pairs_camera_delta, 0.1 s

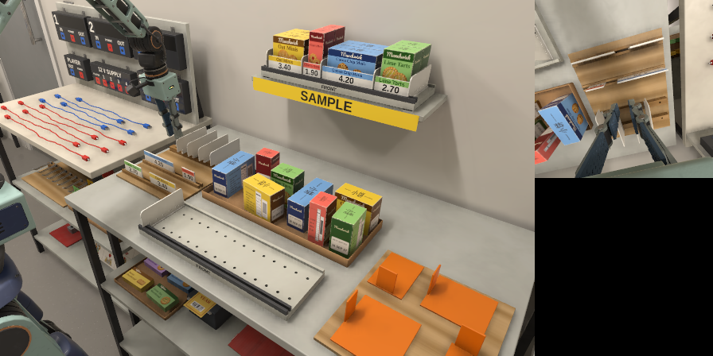R -285 -146 1216, 11 78 62, -80 -31 52, 22. Base. Camera 665, -1 -85 -52

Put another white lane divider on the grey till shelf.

position x=+3 y=-31 z=+45 rotation rx=+0.6 ry=+0.2 rz=+0.6 | base forward=+0 left=+0 turn_left=+0.0
